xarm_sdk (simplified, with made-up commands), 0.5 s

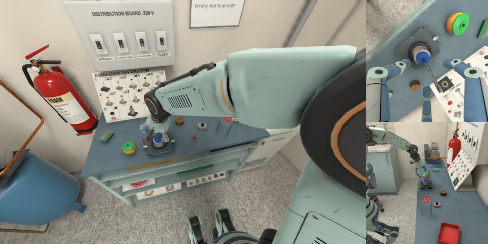R 440 237 137, 35 16 -92, 83 41 39, 77, tips 0 -47 147, 40 23 147, -40 23 146. Base. Head -11 46. Camera 60 194 573, 68 -14 -72, -20 -98 0
arm.set_servo_cartesian([439.9, 237.2, 136.5, 157.3, 0.5, 116.2])
arm.set_gripper_position(460)
arm.move_thumb(0.0, -46.9, 146.9)
arm.move_index(40.0, 22.6, 146.6)
arm.move_middle(-40.5, 22.9, 146.5)
base.move(0.0, 0.0, 0.0)
head.move(-11.5, 45.9)

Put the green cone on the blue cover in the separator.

arm.set_servo_cartesian([435.3, 296.9, 187.5, 157.8, 0.1, 121.4])
arm.set_gripper_position(457)
arm.move_thumb(0.0, -46.3, 146.9)
arm.move_index(40.6, 23.1, 146.5)
arm.move_middle(-40.7, 23.3, 146.4)
head.move(-11.6, 45.9)
